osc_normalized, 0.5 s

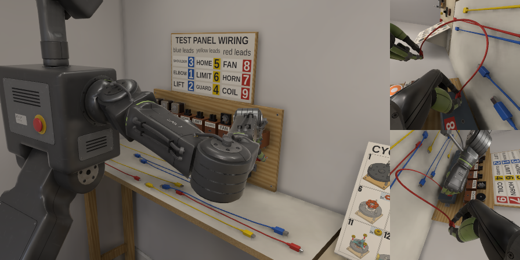R 405 -424 173, 60 -37 -71, 53 85 0, 1, tips 15 36 124, 16 59 126, 6 44 66, -10 42 59, -21 40 54. L 475 -290 72, 68 -15 -72, 20 98 -3, 2, tips 15 -33 124, 16 -56 126, 7 -44 66, -10 -41 59, -21 -41 53. Base. Camera -467 -751 509, 81 53 -27, 55 -84 1

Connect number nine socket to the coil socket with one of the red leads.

[-0.002, 0.000, 0.001, 0.000, 0.000, 0.000, 0.99, 0.000, 0.000, 0.000, 0.000, 0.000, 0.000, 0.000, 0.000, 0.000, 0.000, 0.000, 0.000, 0.000, 0.000, 0.000, 0.049, -0.017, -0.009, 0.000, 0.000, 0.000, 0.99, 0.000, 0.000, 0.000, 0.000, 0.000, 0.000, 0.000, 0.003, 0.006, 0.000, 0.000, 0.000, 0.000, 0.000, 0.000, 0.000, 0.000, 0.000]
